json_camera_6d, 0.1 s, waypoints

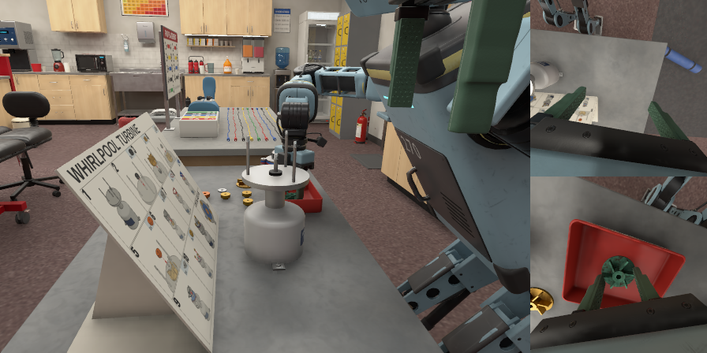R 76 40 941, -1 95 32, 60 26 -76, 50. L 123 -57 255, -2 95 32, -4 32 -95, 110. Base. Camera 375, 1 -95 -32
{"right": {"position": [0.076, 0.040, 0.941], "rotation": [0.799, -0.185, 0.573, 0.602, 0.259, -0.755], "gripper": 0.050}, "left": {"position": [0.123, -0.057, 0.255], "rotation": [0.999, 0.026, -0.030, -0.037, 0.323, -0.946], "gripper": 0.110}, "base": [0.000, 0.000, 0.000]}

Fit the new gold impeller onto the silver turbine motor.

{"right": {"position": [0.077, 0.021, 0.935], "rotation": [0.799, -0.180, 0.574, 0.601, 0.259, -0.756], "gripper": 0.050}, "left": {"position": [0.123, -0.056, 0.255], "rotation": [0.999, 0.027, -0.030, -0.037, 0.323, -0.946], "gripper": 0.110}, "base": [0.000, 0.001, 0.000]}
